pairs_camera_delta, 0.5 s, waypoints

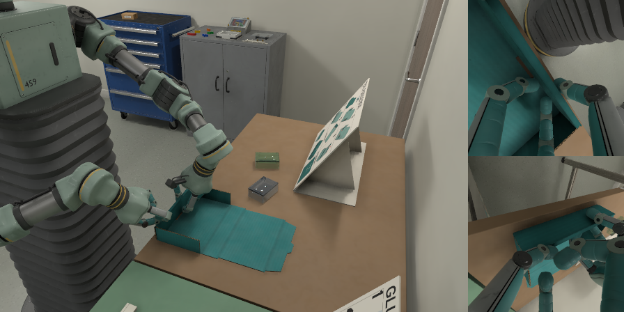R -197 171 933, 48 47 74, 62 -78 8, 17, tips 0 11 140, 17 9 108, -17 10 109. L -145 138 1036, -40 68 62, -83 -55 7, 23, tips 0 20 147, 16 -10 146, -17 -10 147. Base. Camera 688, 1 -85 -53

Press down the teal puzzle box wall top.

R: position x=+0 y=+4 z=+4 rotation rx=-0.2 ry=-0.5 rz=+0.2 grip=+1 thumb thumb_x=+0 thumb_y=-23 thumb_z=+12 index index_x=+0 index_y=+0 index_z=+1 middle middle_x=+0 middle_y=+0 middle_z=+0 | L: position x=+0 y=-1 z=+1 rotation rx=+0.0 ry=+0.0 rz=+0.1 grip=+1 thumb thumb_x=+0 thumb_y=+0 thumb_z=+0 index index_x=+1 index_y=+1 index_z=+1 middle middle_x=+0 middle_y=-1 middle_z=+0 | base forward=+0 left=+0 turn_left=+0.0
